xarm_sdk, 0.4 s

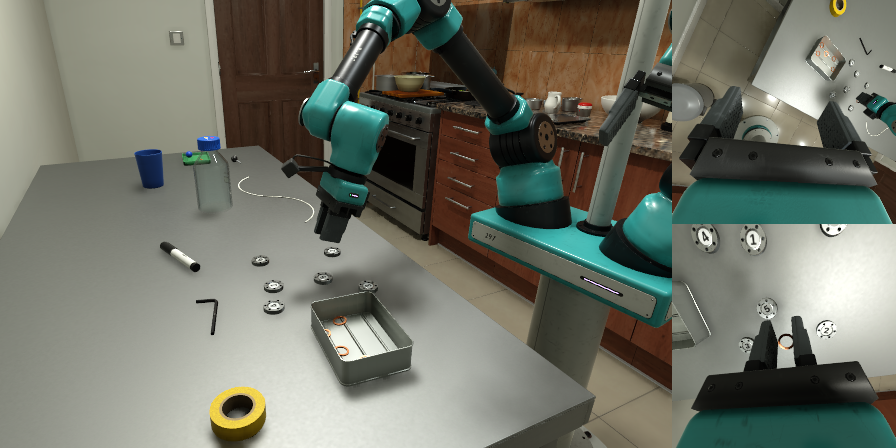R 664 -125 81, 32 -6 -95, -19 -98 0, 21. L 524 303 303, 57 -9 -81, 22 -94 26, 94. Camera 1044 505 407, -49 -78 -39, -85 53 1
right.set_servo_cartesian([664.3, -125.2, 80.8, -179.8, -18.9, -11.0])
right.set_gripper_position(190)
left.set_servo_cartesian([524.4, 302.9, 302.7, 162.3, -31.2, 22.4])
left.set_gripper_position(850)

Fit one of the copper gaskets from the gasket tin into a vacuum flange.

right.set_servo_cartesian([637.6, -180.0, 50.4, -181.1, -19.2, -10.6])
right.set_gripper_position(169)
left.set_servo_cartesian([524.5, 303.0, 302.8, 162.4, -31.2, 22.4])
